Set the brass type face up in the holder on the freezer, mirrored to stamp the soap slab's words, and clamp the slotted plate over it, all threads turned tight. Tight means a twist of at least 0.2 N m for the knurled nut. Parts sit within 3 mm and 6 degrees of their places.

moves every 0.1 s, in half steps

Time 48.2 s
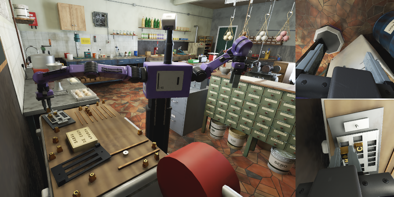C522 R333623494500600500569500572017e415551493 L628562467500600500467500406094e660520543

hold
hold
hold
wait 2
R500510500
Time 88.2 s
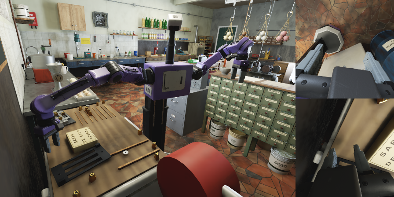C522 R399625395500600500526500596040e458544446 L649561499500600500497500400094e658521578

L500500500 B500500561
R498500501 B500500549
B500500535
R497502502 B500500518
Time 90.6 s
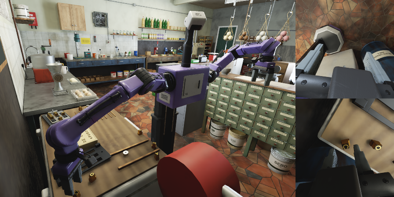C522 R442626348500600500514500599040e497544405 L677561483500600500510500401094e674521566

hold
R498504501
R497508502
R497514502
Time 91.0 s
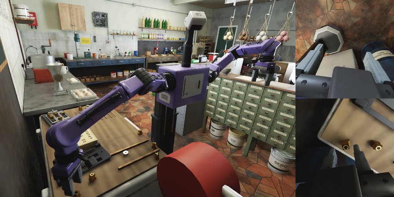C522 R441626348500600500514500599040e497544405 L677562483500600500510500401094e674521566

R497516500
hold
hold
hold
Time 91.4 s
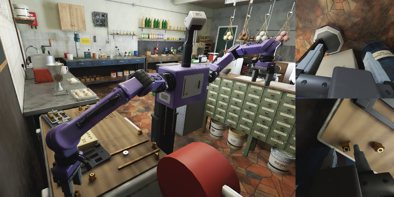C522 R441628348500600500514500599040e496545405 L677562483500600500510500401094e674521566

hold
R499510506500498500494
R498520507500496500488
R498530507
R498532504
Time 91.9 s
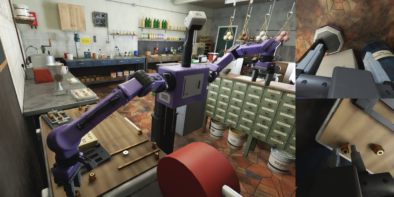C522 R441631349500600500512500599028e496546405 L677562483500600500510500401094e674521566

R501530502
R500524500
R500516500
hold
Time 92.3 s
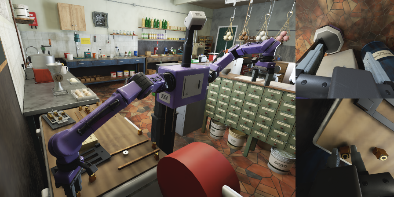C522 R441635349500600500512500599028e496548404 L677562483500600500510500401094e674521566

R500504500
hold
R500500500500500500472
hold
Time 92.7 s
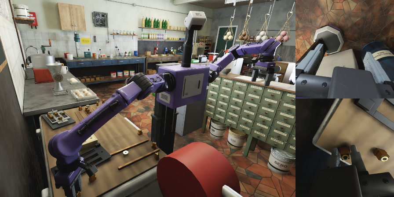C522 R441635349500600500512500599023e495549404 L677562483500600500510500401094e674521566

hold
hold
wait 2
R501476502
R498452504500494500500
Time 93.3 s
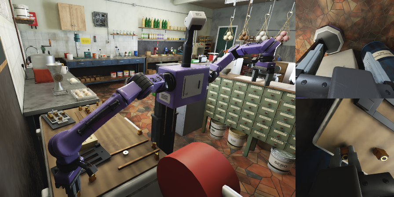C522 R441634349500600500512500599017e496548404 L677562483500600500510500401094e674521566

R490432517500474500500
R481430531500446500500
R471448549500412500500e494448519
R463470557500388500500e488456521
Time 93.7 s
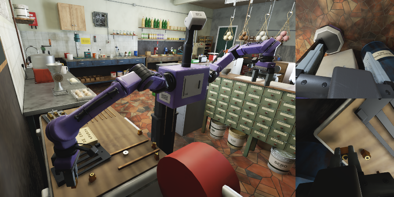C522 R438624354500600500480500598017e496540407 L677562483500600500510500401094e674521566

R461488558500374500500e481466521
R463496557500368500500e477470522
R466498555503364500500
R468498551501364502500
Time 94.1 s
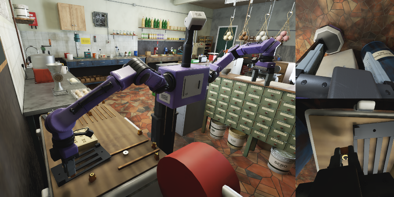C522 R431623363500600500419500559017e492535410 L677562483500600500510500401094e674521566

R470498550501364502500
R470500550500364500500
R468500551500364500500
R468500551500364500500
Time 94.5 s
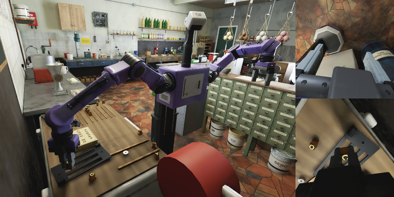C522 R426623371500600499401500487017e487530416 L677562483500600500510500401094e674521566

R466500552500364500500e467482532
R466500555501366502500e478486524
R464500556501376502500e487494512
R466498555501388502500e495496506
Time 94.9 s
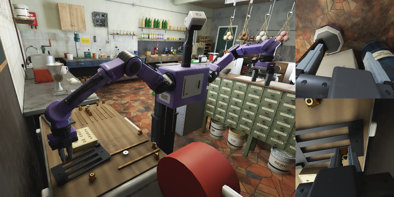C522 R421623380500600500435500424017e482528420 L677562483500600500510500401094e674521566

R468498548500410500500e497500502
R474498539500434500500e495500504
R483498525500460500500
R492500513
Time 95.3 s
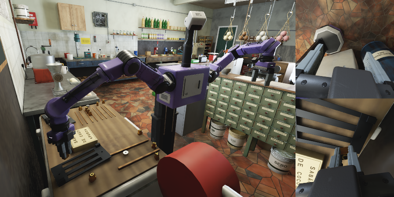C522 R417623386500600500466500406017e481528421 L677562483500600500510500401094e674521566

hold
hold
hold
B499500500
B491500500
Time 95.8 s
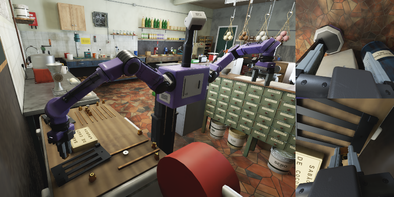C522 R416623386500600500468500405017e481528421 L677562483500600500510500401094e674521566

B477500500
B461500500
B449500500
B443500500
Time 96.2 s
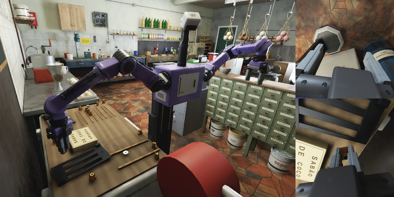C522 R409623397500600500468500405017e473528432 L669562493500600500510500401094e666520577

B442500500
B448500499
B460500499
B476500500
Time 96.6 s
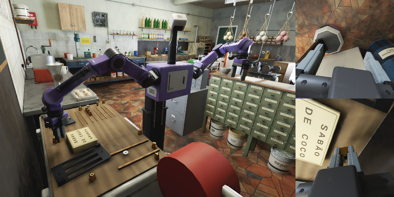C522 R395623416500600499468500405017e461528449 L656561512500600499510499400094e654521594

B491500498
B499500488
B501500472
R498500501 B500500455
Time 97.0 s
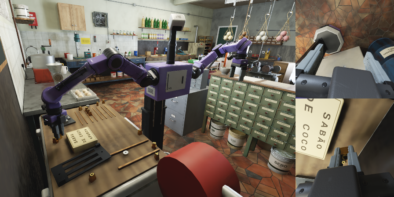C522 R392623420500600500466500406017e456528454 L655562511500600499508499400094e654521592

L494496502 B500500441
R492500509 B500500431
B500500426
L502502496 B500500426
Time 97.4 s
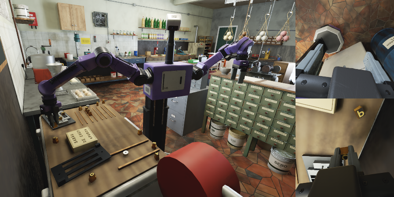C522 R368623452500600500448500415017e439528471 L643561488500600500488500401094e659520570

B500500429
B500500436
B500500448
B500500463
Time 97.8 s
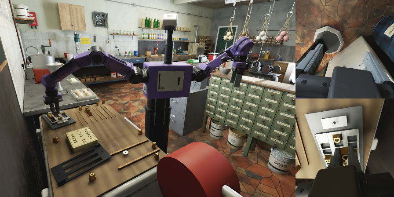C522 R353623485500600500433500426017e426528491 L630561470500600500470500405094e660520547

R502498496 B500500479
L506502501
R504496495
R503498498
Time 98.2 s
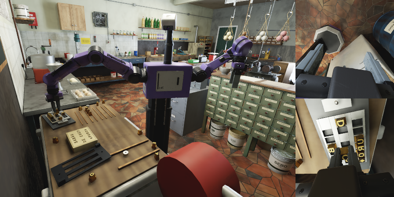C522 R350623491500600500430500428017e424528495 L627562466500600500467500406094e660520543

hold
hold
hold
hold
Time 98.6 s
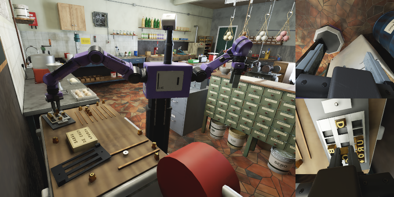C522 R351623491500600500430500428017e424527494 L627562467500600500467500406094e660520543

L501500502
hold
hold
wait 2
R500488500
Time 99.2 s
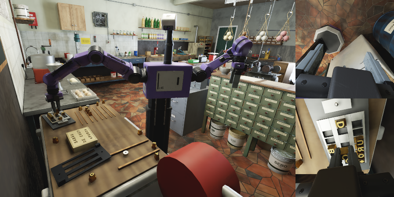C522 R351623491500600500430500428017e424527494 L627562467500600500467500406094e660520543

R499482498
R499490498
R499506498
R500512500
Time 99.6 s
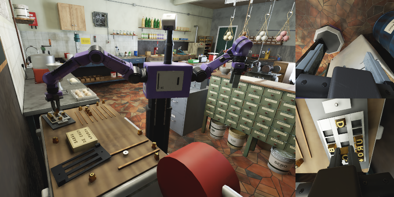C522 R351622491500600500430500428017e424527494 L627562467500600500467500406094e660520543

hold
hold
hold
hold
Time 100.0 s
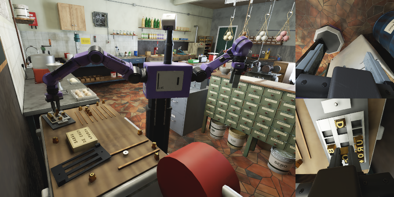C522 R350623491500600500430500428017e424528494 L627562467500600500467500406094e660520543

hold
R500510500
R500520500
R502528499
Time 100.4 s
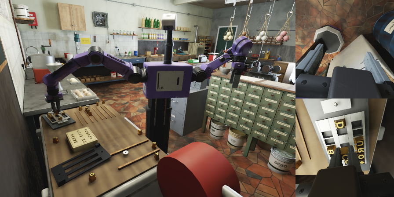C522 R351624490500600500430500428017e424528494 L627562467500600500467500406094e660520543

R502530499500498500500
R500530500
R500528500
R501524502500500500500
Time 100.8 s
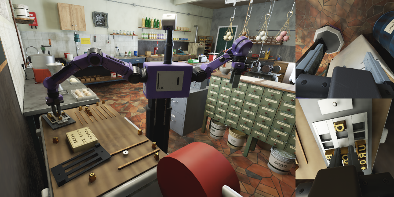C522 R351630490500600500431500428017e422531495 L627562467500600500467500406094e660520543

R500518500
R500512500
R500508500500500500510
hold
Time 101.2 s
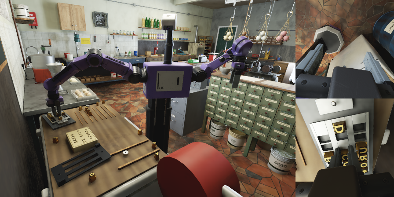C522 R350632490500600500431500428027e421532495 L627562467500600500467500406094e660520543

hold
hold
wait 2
R503476500
R508452497
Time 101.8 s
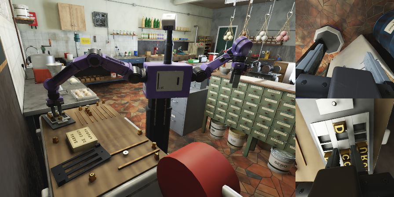C522 R351632490500600500431500428027e421532495 L627562467500600500467500406094e660520543

R536436481500496500500
R570436463500490500500
R607454443500484500500e582422462
R631472428500480500500
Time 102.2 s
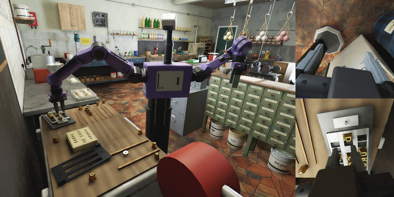C522 R362621484500600499435499424027e430522492 L627561467500600500467500406094e660520543

R644490422502478499500
R650498420502476499500
R650500420500474497500
R651500421499470498513e597456476
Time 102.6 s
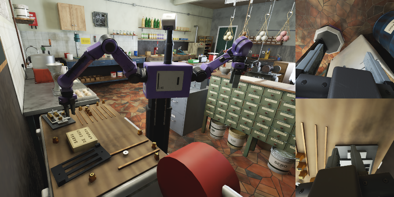C522 R385621472500600500446500416027e445511486 L627562467500600500467500406094e660520543

R651500421499468498500
R652500420500468500500
R651502419502468499500
R651502419502466499500
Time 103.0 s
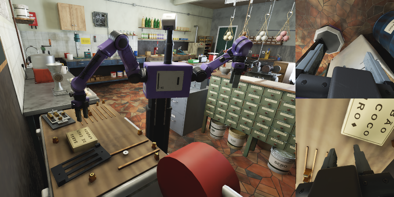C522 R410621459499600500461500408040e461506483 L627562467500600500467500406094e660520543

R650502420500466497500e590486491
R650500420499464498500e590490494
R651500421499464498500e588494495
R652500420499464498500e585498497
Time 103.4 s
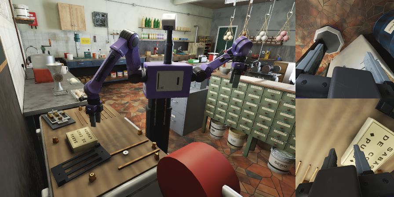C522 R434621446499600500480500402040e476504482 L627562467500600500467500406094e660520543

R652500420499464498500
R651502419500466497500
R651502419500466497500
R651500419500466497500e573518491
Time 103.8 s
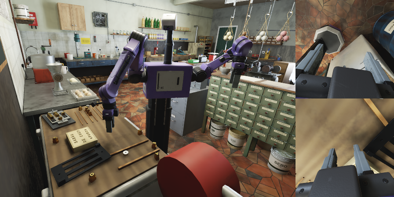C522 R458621433500600500499500400040e489505481 L627562467500600500467500406094e660520543

R651500419499466498500
R654500419499468498500
R654502419499470498500e549528486
R654502419499472498500e529528481
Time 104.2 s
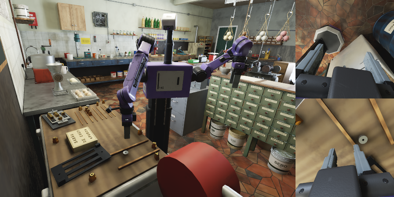C522 R482621420499600500517500401040e500509479 L627562467500600500467500406094e661520543

R651500419499474498500e519530476
R650502420499476498500e511536467
R640506424499478498500e514544462
R628512431499482498500e509548458
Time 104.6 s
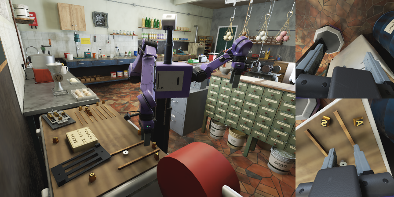C522 R505621408499600500530500405040e503514475 L627562467500600500467500406094e660521543

R597522446499486498500e509546461
R566530464
R533534481
R514532492499498498500
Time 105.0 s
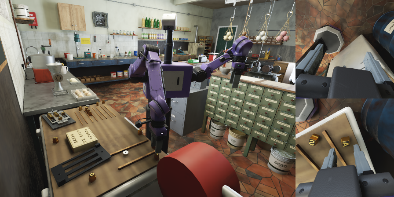C522 R516626402500600500535500406040e505521469 L627562467500600500467500406094e660520543

R505520496
hold
hold
hold
R497510500500500500494
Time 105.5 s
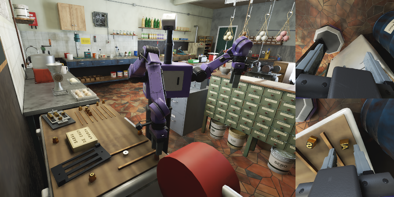C522 R516628402500600500535500406040e505523468 L627562467500600500467500406094e661520543

R496520498500500500488
R496530498
R499534498
R500530500
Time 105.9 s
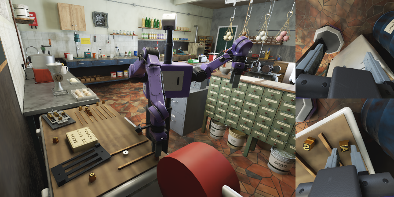C522 R516632401500600500535500406028e505525467 L627562467500600500467500406094e661520543

R500526500
R500516500
R500510500
hold
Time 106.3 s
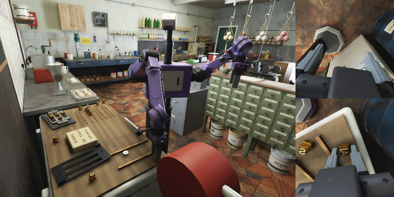C522 R516635401500600500535500406028e505527465 L627562467500600500467500406094e661520543

hold
hold
R498500501500500500472
hold
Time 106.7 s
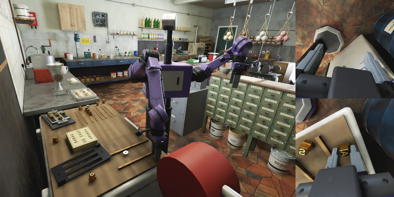C522 R516636401500600500535500406017e505527465 L627562467500600500467500406094e661520543

hold
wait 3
R500476500
R498448501500502500500
R488412507500512500500
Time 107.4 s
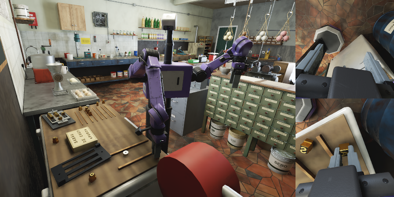C522 R516633401500600500535500406017e505525466 L627562467500600500467500406094e660520543

R470392520500526500500e491432549
R432402543500546500500e484424559
R397426563500564500500e479424563
R369458579502580499500e474434559
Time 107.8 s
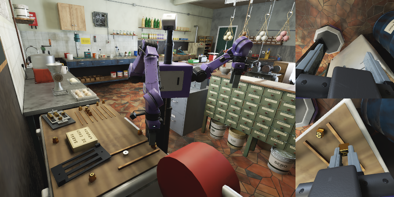C522 R510619405500600499520499402017e503514475 L628562467500600500467500406094e660521543

R357478585502592499500
R352492589503602500500
R352498589503610500500
R352500589501618502500
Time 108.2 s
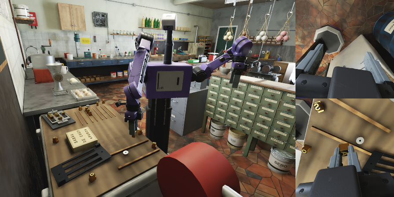C522 R484615420501600500462500407017e498505483 L627562467500600500467500406094e660521543

R352500589501624502500e483482520
R353500591501628502500e487488512
R352500589501632502500e482494503
R355500589501634502500e476498495
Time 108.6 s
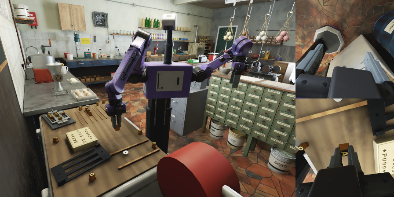C522 R461615434500600500412500453017e495503485 L627562467500600500467500406094e660521543

R355500589501636502500e469502485
R356500588501636502500e465508479
R355500587501636502500e457512472
R355500587501636502500e446518468
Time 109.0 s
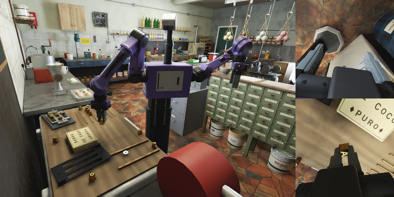C522 R438615448501600500404501527017e489503483 L627562467500600500467500406094e660521543

R354500588501636502500e437522465
R354500588501634502500e427526465
R352500589501634502500e418530466
R350500590501630502500e409534470
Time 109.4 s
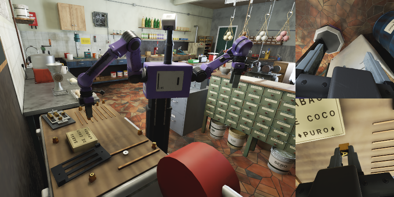C522 R414615462501600500448501585017e477507478 L627562467500600500467500406094e660521543

R349498591501626502500e401538476
R349498591501618502500e392542485
R349498591502612503500e389546495
R350500590502604503500e385550505
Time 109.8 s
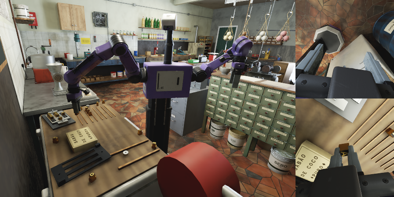C522 R394615474501600500505500600017e460513475 L627562467500600500467499406094e661521543

R353502591502596503500e383554517
R361508585500582503500e387556526
R377516576500568503500
R410528556500548503500
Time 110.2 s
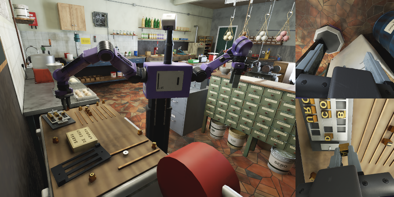C522 R371616488501600500554500584017e441522478 L627562467500600500467500406094e660521543

R443534537501532502500
R471536519
R488530507501508502500
R496520501
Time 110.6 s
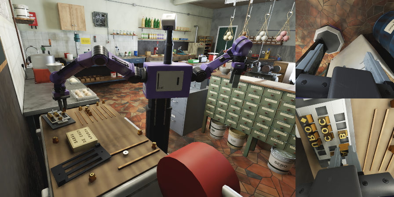C522 R361621494501600500569500573017e434527481 L627561467500600500467500406094e660521543

hold
hold
R501500502
hold
